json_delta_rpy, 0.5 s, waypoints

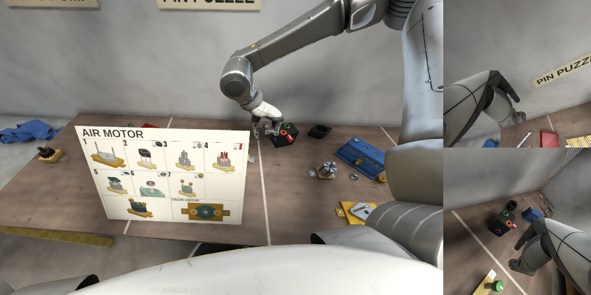R 464 -213 973, -16 0 -99, -2 -100 1, 12, tips 15 31 134, 16 71 135, 7 47 79, -11 43 71. L 630 135 1423, 0 0 -100, -100 0 0, 13, tips 15 -30 134, 16 -71 135, 7 -47 80, -11 -44 71. Base. Head -9 52. Camera 131 -11 1367, 61 -9 -79, -15 -99 0

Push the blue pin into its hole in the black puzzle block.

{"right": {"position": {"x": 13.7, "y": 192.3, "z": -0.5}, "rotation": {"roll": 0.3, "pitch": 0.3, "yaw": -6.8}, "thumb": {"thumb_x": 0.5, "thumb_y": 0.4, "thumb_z": 0.1}, "index": {"index_x": 0.3, "index_y": -0.3, "index_z": -0.1}, "middle": {"middle_x": -0.9, "middle_y": 0.3, "middle_z": -0.3}, "ring": {"ring_x": 0.0, "ring_y": 0.0, "ring_z": -0.7}}, "left": {"position": {"x": -0.6, "y": 0.8, "z": 0.2}, "grip": 0.13, "thumb": {"thumb_x": 0.0, "thumb_y": -0.7, "thumb_z": -0.4}, "index": {"index_x": -0.5, "index_y": -0.1, "index_z": -0.4}, "middle": {"middle_x": -0.1, "middle_y": -0.2, "middle_z": 0.5}, "ring": {"ring_x": -0.5, "ring_y": 0.2, "ring_z": -0.1}}, "base": {"forward": -0.2, "left": 0.0, "turn_left": 0.0}, "head": {"pan": 0.0, "tilt": -0.1}}
